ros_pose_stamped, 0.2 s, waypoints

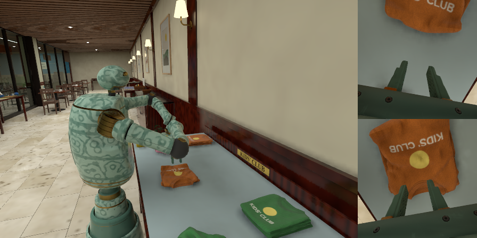R 402 -37 123, 0 0 -100, 100 -3 0, 38. L 410 165 120, 0 1 -100, -100 3 0, 38. Base. Camera 125 -1171 659, 25 94 -23, 97 -26 -3
right_pose: {position: {x: 0.4021, y: -0.0374, z: 0.1226}, orientation: {x: 0.718, y: 0.696, z: 0.001, w: 0.002}}
right_gripper: {position: 0.0379}
left_pose: {position: {x: 0.4105, y: 0.1648, z: 0.1201}, orientation: {x: -0.696, y: 0.718, z: 0.003, w: 0.001}}
left_gripper: {position: 0.0382}
base: {forward: 0.0000, left: 0.0000, turn_left: 0.000}

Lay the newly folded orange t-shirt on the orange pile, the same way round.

right_pose: {position: {x: 0.3931, y: -0.0338, z: 0.1220}, orientation: {x: 0.747, y: 0.665, z: 0.000, w: 0.002}}
left_pose: {position: {x: 0.4198, y: 0.1628, z: 0.1202}, orientation: {x: -0.667, y: 0.745, z: 0.001, w: 0.003}}
base: {forward: 0.0002, left: 0.0002, turn_left: 0.000}
